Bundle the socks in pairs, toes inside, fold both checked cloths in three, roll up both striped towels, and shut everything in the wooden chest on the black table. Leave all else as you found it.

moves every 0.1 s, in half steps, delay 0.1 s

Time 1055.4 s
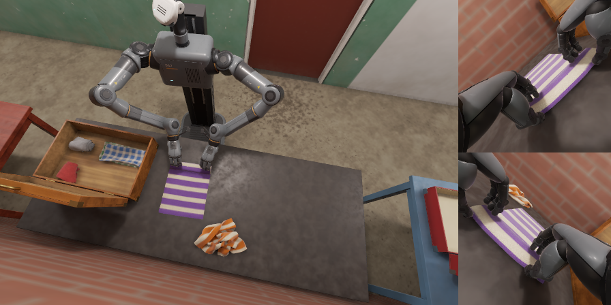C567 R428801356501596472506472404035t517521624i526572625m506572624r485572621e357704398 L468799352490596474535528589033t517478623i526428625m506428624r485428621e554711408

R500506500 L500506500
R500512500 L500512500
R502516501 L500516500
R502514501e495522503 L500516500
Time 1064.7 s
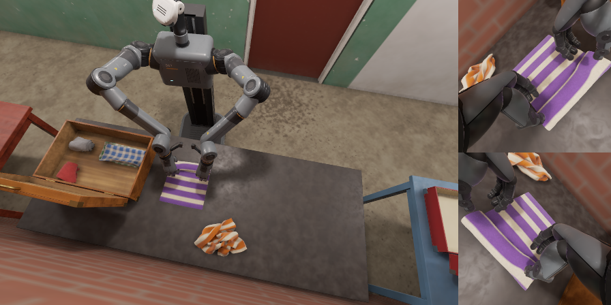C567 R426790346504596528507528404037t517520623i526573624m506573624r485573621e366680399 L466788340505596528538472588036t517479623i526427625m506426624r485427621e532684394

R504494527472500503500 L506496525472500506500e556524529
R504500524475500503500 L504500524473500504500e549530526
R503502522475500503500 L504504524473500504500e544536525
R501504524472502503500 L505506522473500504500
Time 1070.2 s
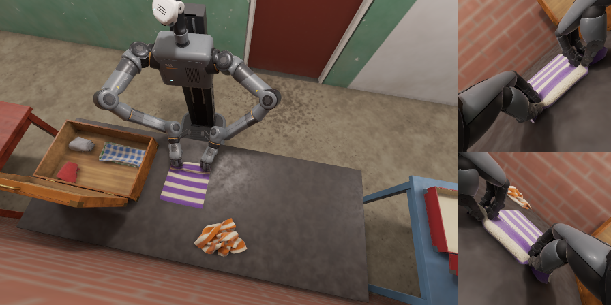C567 R428806353502594466506466406000t517540623i524555625m506555624r487550621e356713398 L466804349486592464534539586004t518463623i524444625m506442625r487448621e551718407

Li498525487
Rt506538478 Li498526487
R499510504i498473487m500487494 L505508504t505460478r500502500
R502504527i498473486 L509502530m500514494
R505496552m500486493e496500502 L512498558
R507494562t506538478e497498500 L512496568m500515493r500503499
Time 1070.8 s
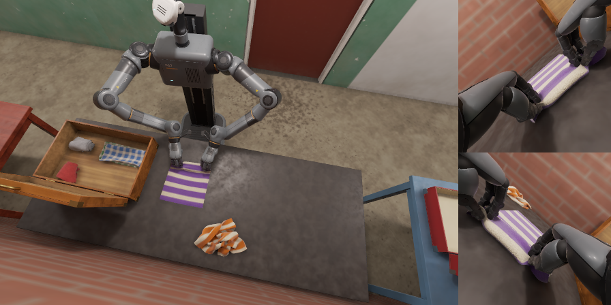C567 R429805357502594467506467406000t517540623i524555626m506555625r487550621e356713399 L467804353486592464534538586003t518461623i524443626m506441625r487449622e554717409

R508494555e500504500 L511496563
R505496539e499508502 L509498543
R501498521503500500500e499502502 L506496525504500498500
R498492506514500498500e489480504 L504492508515500497500
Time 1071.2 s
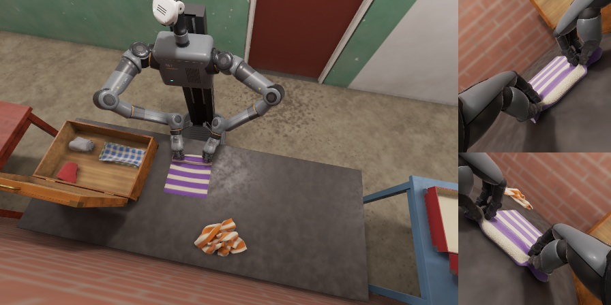C567 R430804367502595467506467406000t517540623i524554626m506555625r487549621e356714399 L469803364486593465534538586002t518461623i524443626m506442625r487450621e557716413

R497486495525500497500r500499500e482460506 L502486494527500496500
R497484488531500496500e481454508 L500484484531500494500
R494484482532500495500e483454509 L499482479532500495500e497474490
R493484477532500495500 L498482473532498495500
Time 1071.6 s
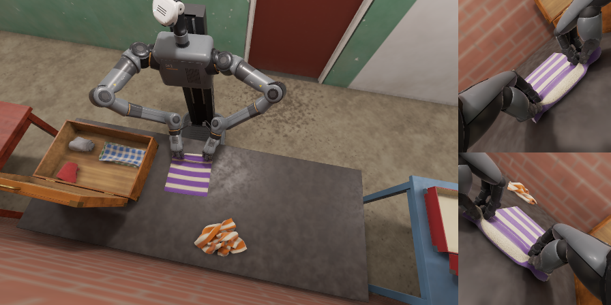C567 R430801366504599485505485401000t517540623i524554625m506555625r487548621e352705400 L469800363489598482535520591002t518461623i524444626m506442625r487451621e557709412

R493486474531500496500 L500486472532500495500
R492488468531498496500 L499488466532500495500e463434460
R492490465531498496500 L497490462533500493500e450432453
R491492463532500495500 L496492456532500492500e448440456
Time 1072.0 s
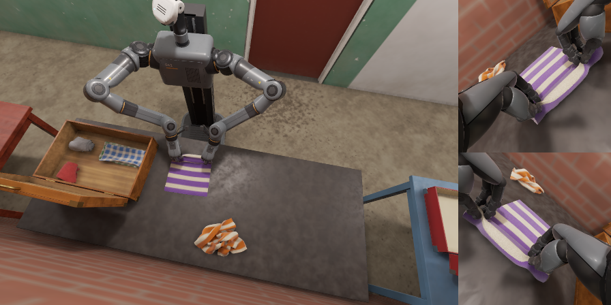C567 R429799361508599508505508400000t516540623i524554625m506554624r487548621e352697401 L468798358492599507536497593002t518461623i524444625m506443625r487451621e550698405

R491496463532500495500 L496494456532500492500
R491500463531500496500 L499496456531498494500e432450457
R490502461531500496500e545468485 L498500455531498494500e433464459
R491504463531500496500 L498504458532498492500i498527487e440488463
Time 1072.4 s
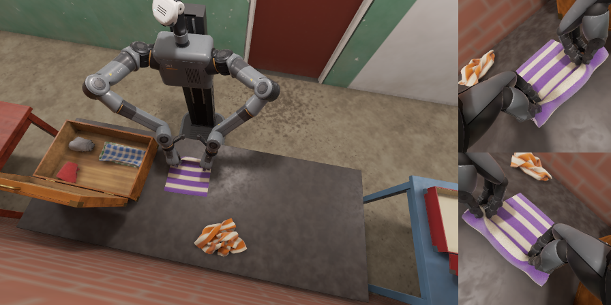C567 R428798354512595531505530405000t516540623i524554625m506554624r487548621e359690399 L467797350496595530535473590001t518461623i524444625m506443624r487451621e537689396

R491506463531500496500 L497506459532500492500e451514466
R493510467531498496500 L497510465533500493500
R494512472531498496500 L496512469532500495500t505461478
R493514477531500496500 L497514475532502495500m500513494
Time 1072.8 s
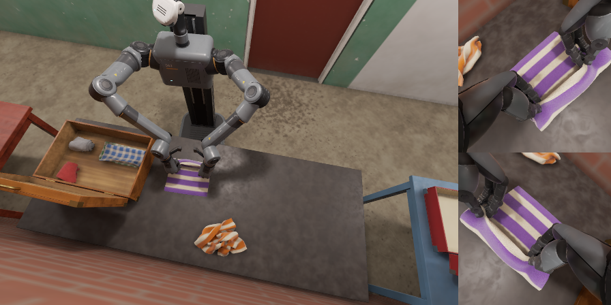C567 R427800347515585551507550414000t516540623i524553625m506554624r487548621e365695395 L466798343499586552533451581001t518462623i524445626m506443624r487451621e527694389

R493516479531500496500 L499518479533502493500
R496518486532498495500 L501520483533500493500i498527486m500513494r500501500
R496518492529498495500 L502518488531500494500
R497512498518498497500 L502512497518500497500
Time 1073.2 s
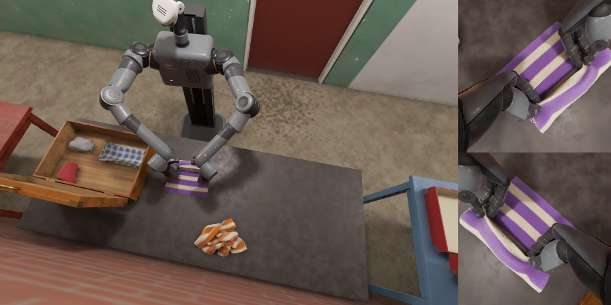C567 R426803344518570569509568428000t516540623i524553625m506554624r487548621e371708393 L465801339502571571531432567001t518462623i524445625m506444624r487452621e517706384

R497504500
hold
hold
hold
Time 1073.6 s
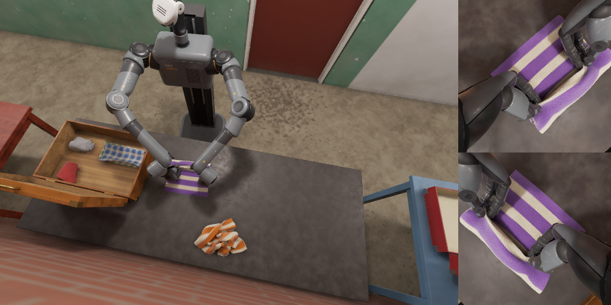C567 R427803344518567572510572431000t516540623i524553625m506554624r487548621e372710393 L465802339502567574531429563001t518462623i524445625m506444624r487452621e516707383

R497498498t507538478i498475487m500488494 L502498497501502498500t505461479i498526487
R497494498t504526487i499485493m500495497r499506501 L502494497t503473487i499516492m500506497r499494501
R497492498t501501498i501505499m500509500r499514501 L504492498t500498498i500496499m500493500r499486501
R497490498t501483501i502516500m500517501r498525502 L504492498t499516500i502482500m500485500r498475502
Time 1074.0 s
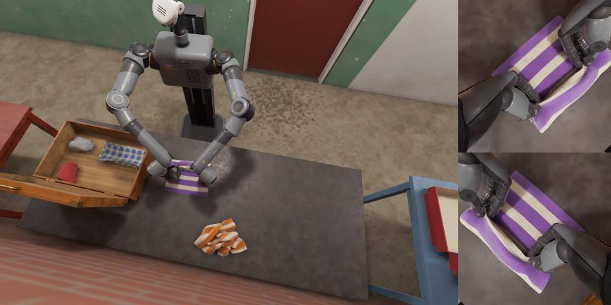C567 R426803344518567572510572431000t516539623i524553625m506554624r487551621e372710393 L465801339503567575531429563001t518462623i524445625m506443624r487449621e516707383

R497488495t501479501i502518500m500519501r498518500 L504492495t499519500i502482499m500484500r498482500
R498488493t500478501i502518499r499510499 L501490493t499521501i502484499m500486501r499489499
R501488493t500491500i501509500m500505500r500504498 L498488493t500509500i501494499m500495500r500496498
R499488494t500499500i500502500 L498486493t500502500i500499500
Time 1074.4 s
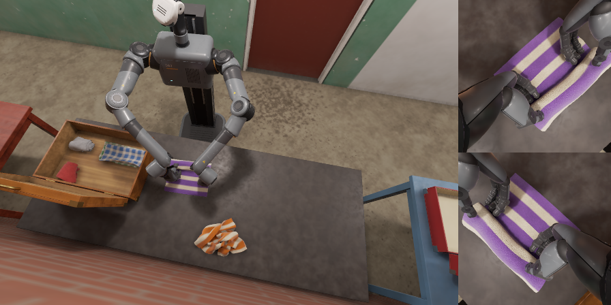C567 R426801343518567572510572431038t517519624i526573624m506574625r485571622e372709393 L466799338503567574531428563038t517481623i526426624m506426625r485429622e516707383

R499488494 L499486494t500498500i500502500m500502500
R498486493499500502500r500501500 L499486494497500500500r500499500e498488499
R501482496490498503500i500499500e497472500 L499484494490502500500i500501500e508474503
R501480498482496506500 L500480497480506499500e519460508
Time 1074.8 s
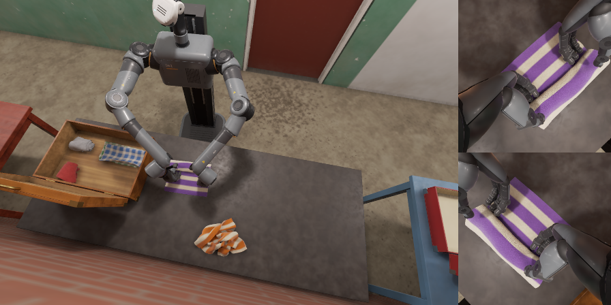C567 R426798341517568572509571430037t517520624i526573625m506574625r485573621e371706393 L465796336503568573531430564037t517480623i526427624m506427625r485427621e516704383

R502478501475496509500 L500478503474508500500
R500480503475496509500 L499478504474506500500
R500480503477496507500 L499480502474506500500
R500482503477496507500 L499482502474506500500
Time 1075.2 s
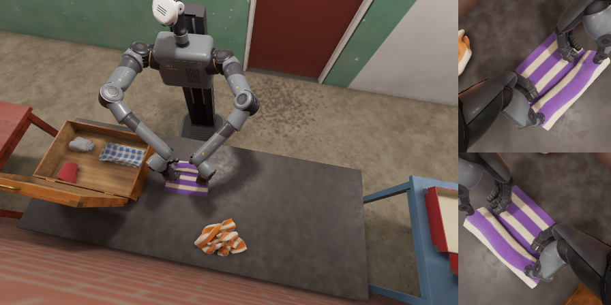C567 R426794341511580559508559420037t517520624i526573625m506574625r485573621e368696394 L465792336507580560534442574036t517480623i526427624m506427625r485427621e522694386

R501484508474498507500 L501484508473504502500
R502484520469500506500 L503484518472502503500
R502484527468500505500e496438518 L506486525471500505500
R503486528469500504500e499446517 L506488528469500506500
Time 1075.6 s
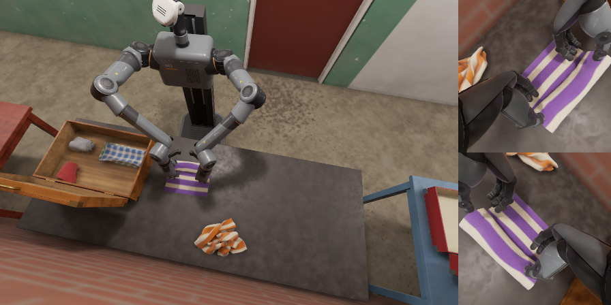C567 R426791343506591541507541409037t517520624i526573625m506574625r485573621e366684398 L466789337507591541537459584036t517480623i526427624m506427625r485427621e528686391

R504488527471500505500 L504488527469500506500e545486530
R503488525471500505500 L504490524471500505500e556512532
R501492524472500503500 L505496522472500503500e558528530
R503500525473500502500 L505502522473500504500
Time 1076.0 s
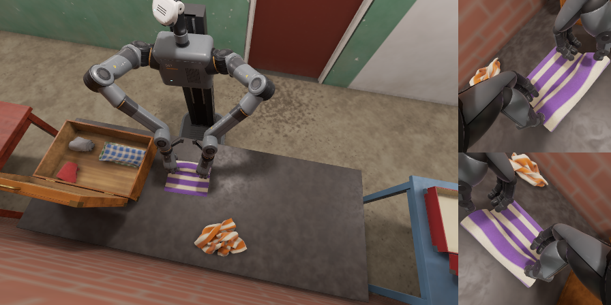C567 R426788348502598520506520402037t517520624i526573625m506574625r485573621e363679401 L467787342504598520538480590036t517480623i526427624m506427625r485427621e539686398

R501504524475500503500 L504504524473500504500
R503504522473500504500 L505504522473500504500
R504504524473500504500e490520497 L508504522473500504500
R504502521475502503500 L508504519476500504500
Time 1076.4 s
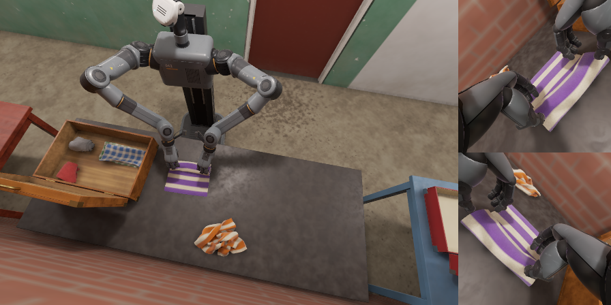C567 R427789353500600501506501400037t517520624i526573625m506574625r485573621e359684401 L467787347500600501538499592036t517480623i526427624m506427625r485427621e548694404

R503502512 L504504514485500503500
R501502506496500499500 L500502503494500501500
R500500500
R498500499
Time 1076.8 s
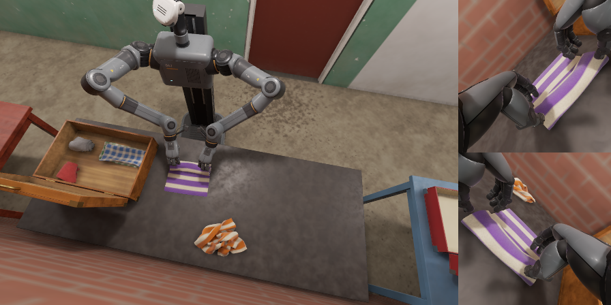C567 R427789355499600492506492401037t517520624i526573625m506574625r485573621e358686401 L468788349499600491538509592036t517480623i526427624m506427625r485427621e551697406

hold
hold
L502500501
hold
